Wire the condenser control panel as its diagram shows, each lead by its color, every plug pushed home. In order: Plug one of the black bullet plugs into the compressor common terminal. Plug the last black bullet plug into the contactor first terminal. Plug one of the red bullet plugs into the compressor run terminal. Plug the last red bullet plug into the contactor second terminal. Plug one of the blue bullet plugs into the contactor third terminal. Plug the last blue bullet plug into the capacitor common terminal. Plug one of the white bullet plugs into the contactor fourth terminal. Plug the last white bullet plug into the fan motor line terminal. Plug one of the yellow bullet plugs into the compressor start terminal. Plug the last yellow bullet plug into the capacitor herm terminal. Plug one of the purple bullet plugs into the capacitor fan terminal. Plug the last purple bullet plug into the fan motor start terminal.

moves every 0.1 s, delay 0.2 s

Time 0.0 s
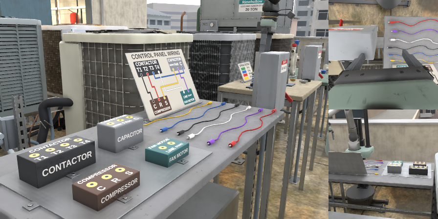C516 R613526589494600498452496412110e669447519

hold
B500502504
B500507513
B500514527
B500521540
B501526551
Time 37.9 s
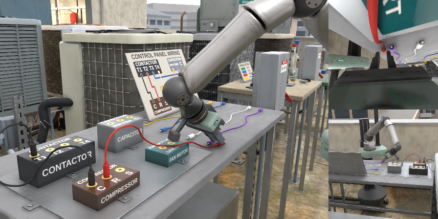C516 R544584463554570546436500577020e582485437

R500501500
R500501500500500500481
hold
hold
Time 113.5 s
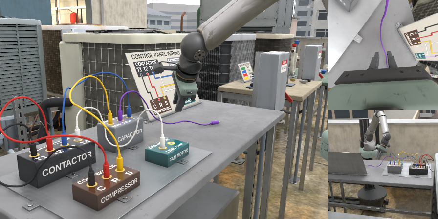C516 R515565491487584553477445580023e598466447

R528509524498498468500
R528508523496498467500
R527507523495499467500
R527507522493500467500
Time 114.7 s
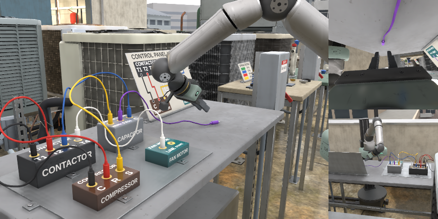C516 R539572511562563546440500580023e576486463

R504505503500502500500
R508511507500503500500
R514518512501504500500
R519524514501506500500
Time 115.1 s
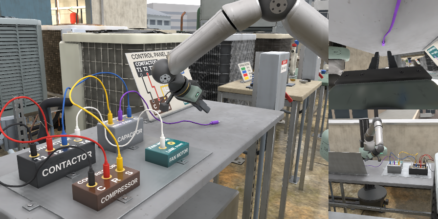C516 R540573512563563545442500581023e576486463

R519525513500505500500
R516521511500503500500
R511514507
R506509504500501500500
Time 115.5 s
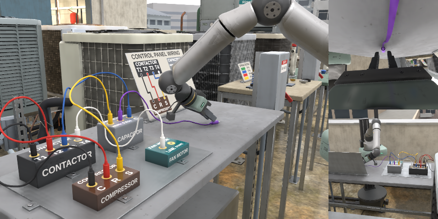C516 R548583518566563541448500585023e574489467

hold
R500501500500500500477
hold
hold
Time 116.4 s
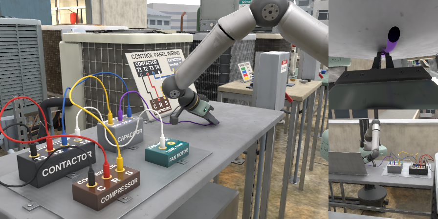C516 R550586519567563540449499586012e573490468

R489476480510499527500
R487477471509499530500
R484482464508500531500
R483485460506502531500
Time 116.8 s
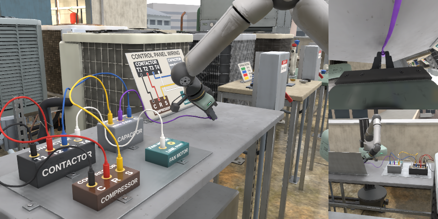C516 R547579514546574549451476584012e584477461

R483485459503502530500
R483485459500503529500
R483485458498503528500
R483486457496503527500e531487483
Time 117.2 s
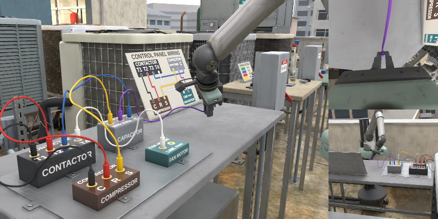C516 R540571497509583555471449581012e601463450

R483487457493504525500
R481490457490504524500
R478495458488504522500
R476499457486504520500
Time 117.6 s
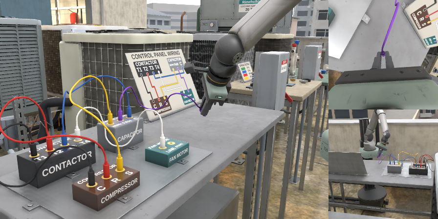C516 R533565478477584550497448586012e615457443

R475502457484504519500
R474504458482503518500
R474505460481502515500
R475507468484502510500
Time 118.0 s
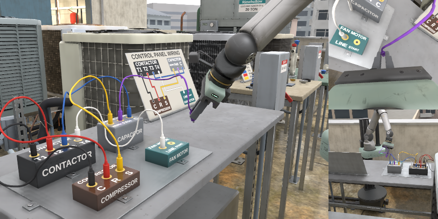C516 R522564459454582534516470594012e618457438

R476510480488502506500
R481511491493500504500
R487508498497499503500
R494504500
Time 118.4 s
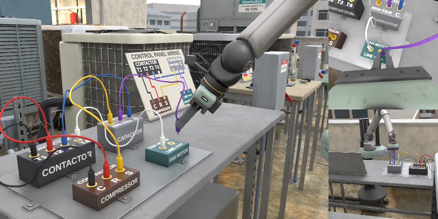C516 R512567444441579517523496597012e614461434

hold
hold
hold
hold
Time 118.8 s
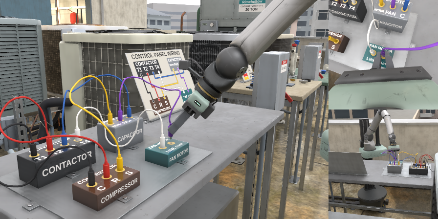C516 R508570444439578514522500598012e610463433

hold
R501504500500500502500
R502508500
R501510499501500501500
R500511500
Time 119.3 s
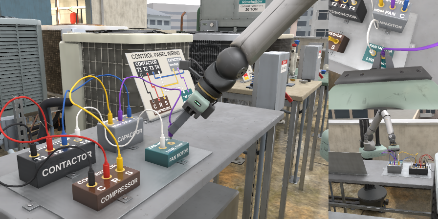C516 R508570444438577514522500598012e611463432

R500515500500501499500
R499520500499501498500
R500519500499500497500
R500512500
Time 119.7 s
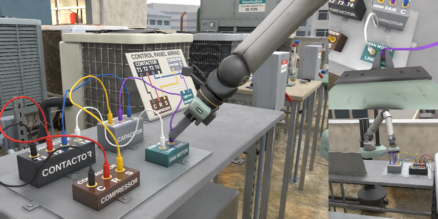C516 R508574444437576515522500597012e609466427

R501504500501500498500
R501496500501500499500
R501494500500500500500
hold
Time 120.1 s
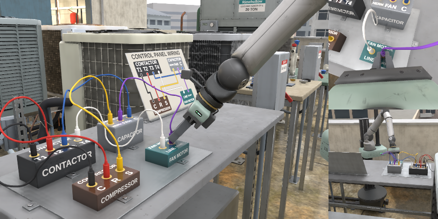C516 R508575444437576515523500597012e609467426

hold
R501494500500500501512
hold
hold
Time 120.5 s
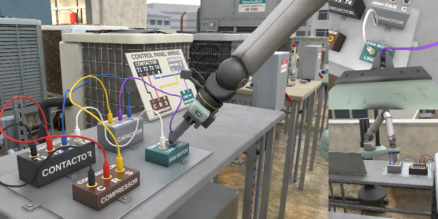C516 R508575444438577515522500597012e609467427

hold
R501501500500500499500
R506497499501500498500
R512492498501501496500
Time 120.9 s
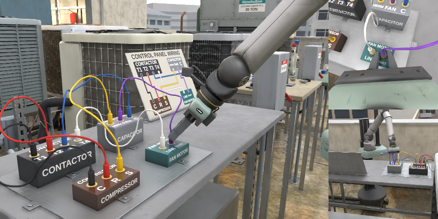C516 R509574444437576515522500597024e610466427

R523486495501501496500
R532480494501501497500
R537474490501500498500
R538471491e543478517
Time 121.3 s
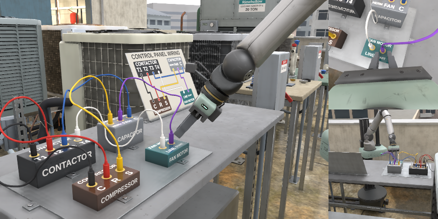C516 R514570443441579516523498597024e615462430

R537469491500500502500e545478525
R534469491499500505500e543480533
R526476493498499504500e531486532
R516485496499499502500e518491525
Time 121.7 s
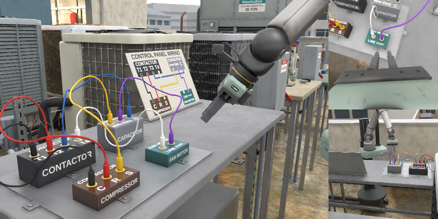C516 R531558439441579516523497597024e634452437

R507494498500500501500
R502498499
hold
hold
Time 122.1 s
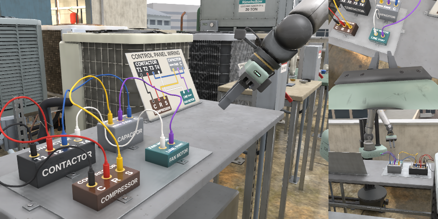C516 R539550437437577514522500598024e643448448

hold
hold
hold
hold
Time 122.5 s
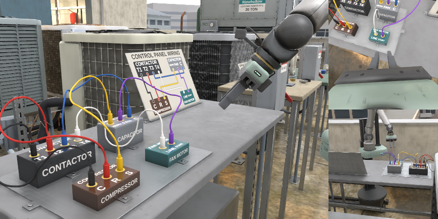C516 R539550437437577515522500597024e643448448

hold
hold
hold
hold
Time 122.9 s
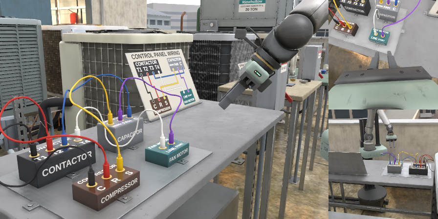C516 R539550437437577515522500597024e643448448

done
